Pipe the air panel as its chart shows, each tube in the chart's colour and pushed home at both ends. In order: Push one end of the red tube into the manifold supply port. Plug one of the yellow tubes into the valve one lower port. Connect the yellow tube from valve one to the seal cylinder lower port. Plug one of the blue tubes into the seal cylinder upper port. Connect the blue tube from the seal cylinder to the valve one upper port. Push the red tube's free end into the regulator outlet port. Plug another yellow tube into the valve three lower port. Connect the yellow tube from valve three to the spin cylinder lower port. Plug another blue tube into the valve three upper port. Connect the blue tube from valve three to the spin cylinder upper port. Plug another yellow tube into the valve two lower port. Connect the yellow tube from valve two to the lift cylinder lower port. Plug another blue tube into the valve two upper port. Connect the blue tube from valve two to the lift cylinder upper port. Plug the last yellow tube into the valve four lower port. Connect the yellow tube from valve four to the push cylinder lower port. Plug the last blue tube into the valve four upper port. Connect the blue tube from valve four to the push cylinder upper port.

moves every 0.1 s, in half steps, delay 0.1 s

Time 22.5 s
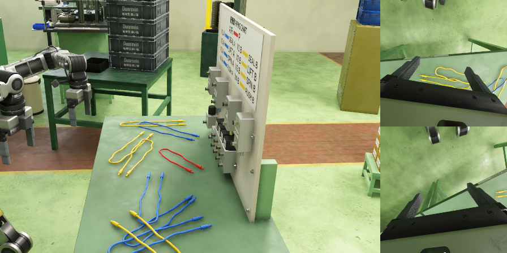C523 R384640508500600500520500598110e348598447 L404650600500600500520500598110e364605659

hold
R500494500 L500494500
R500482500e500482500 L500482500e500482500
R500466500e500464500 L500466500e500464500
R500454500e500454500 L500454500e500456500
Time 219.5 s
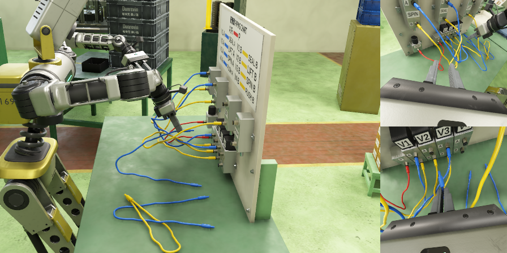C523 R501651584546588505511499401005e468585512 L465622662566552446437500423025e356594695

R554544517
R550540513
R541532508
R524520505
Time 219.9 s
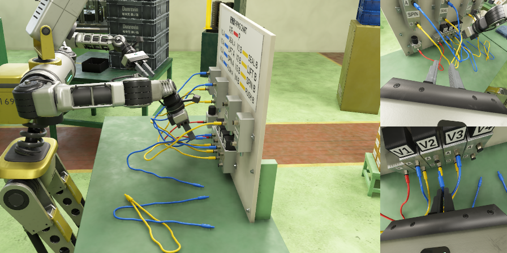C523 R513661589546588505511500401005e469593519 L465622662566552446437500423025e356594695

R509506500
hold
hold
hold
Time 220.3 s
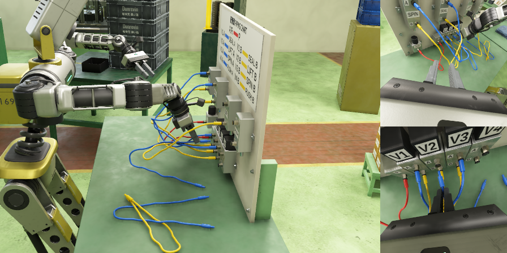C523 R516663590547588505511500401005e469595520 L465622662566552446437500423025e356594695

hold
hold
R510500502500504500500
R517500503501506502500
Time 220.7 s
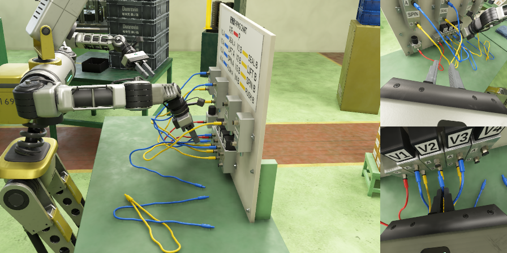C523 R516663589547588505511500401005e469595520 L465622662566552446437500423025e356594695

R515500504
R512500503500502500500
R516500502
R515500500499500498500
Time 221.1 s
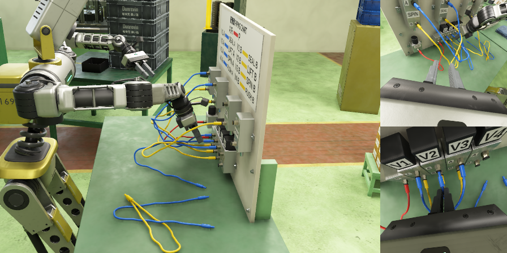C523 R519663590546589504508500400005e469596523 L465622662566552446437500423025e356594695

R513498499
hold
R511500500
hold
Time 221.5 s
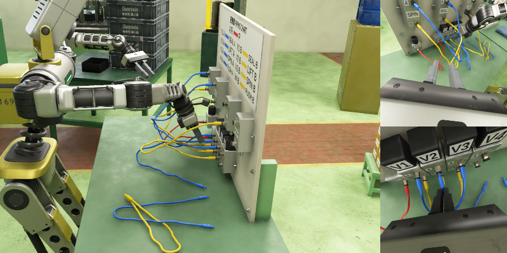C523 R520663590546589504508500400005e469597523 L465622662566552446437500423025e356594695

hold
hold
hold
R521498497500500496500
R531496497501500493500
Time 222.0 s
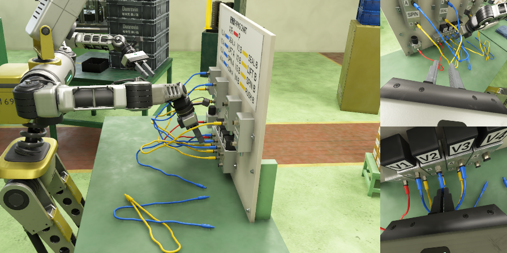C523 R520664590546589504508500400005e469597523 L465622662566552446437500423025e356594695

R540496497500500491500
R547496496500502489500
R552496494501502488500
R553496491
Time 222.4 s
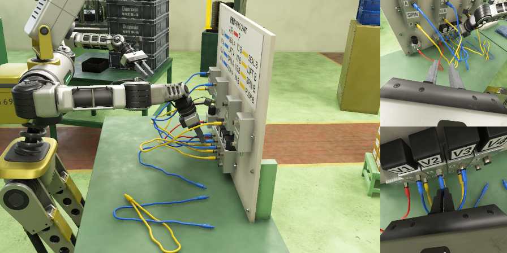C523 R522663591546589503509499400005e469598525 L464622662567551446437500423025e356594695

R549498491501502487500
R549498491
hold
R539500493502502490500
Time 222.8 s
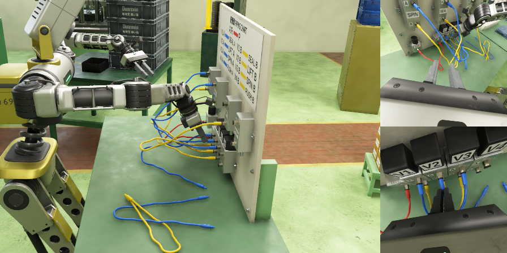C523 R524663591547588503509499400005e469598525 L464622662567551446437500423025e356594695

R524500496501502493500
R507502497501502497500
R497502497502502499500
R488502499502502499500
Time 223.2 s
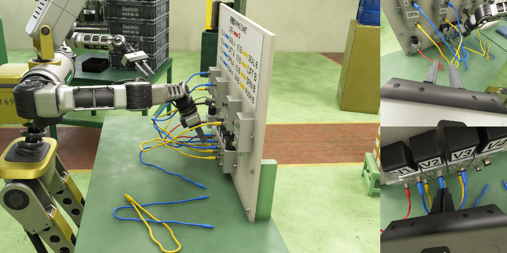C523 R523663591546589504509500400005e469597525 L465622662566552446437500423025e356594695

R491502500500500500500
hold
R498500501
R503500501500500500500
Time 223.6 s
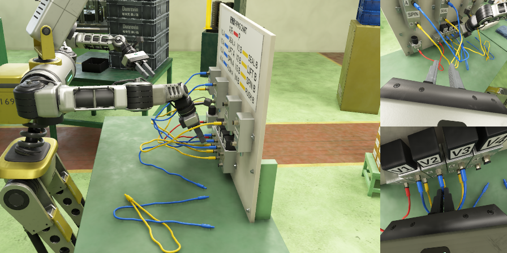C523 R522663590546589504508500400005e469597524 L465622662566552446437500423025e357594696

hold
R502500499
hold
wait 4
R500500500500500500522
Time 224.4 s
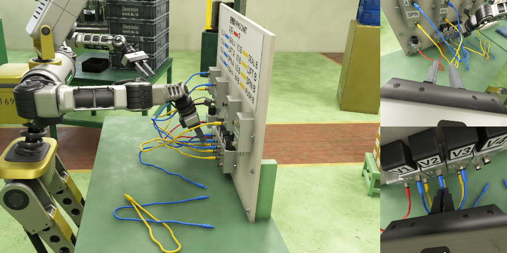C523 R522663590546589504508500400005e469597524 L465622662566552446437500423025e356594695

hold
hold
R500500500
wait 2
R493486499
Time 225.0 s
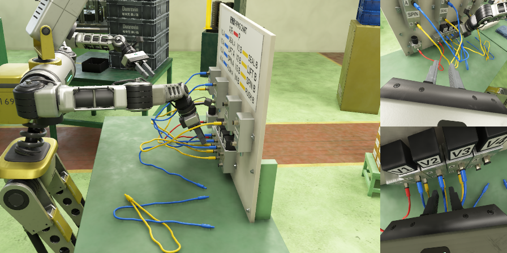C523 R522663590546589504508500400027e469597524 L465622662566552446437500423025e356594695

R479462498
R463438497
R452422495e495442480
R439416492
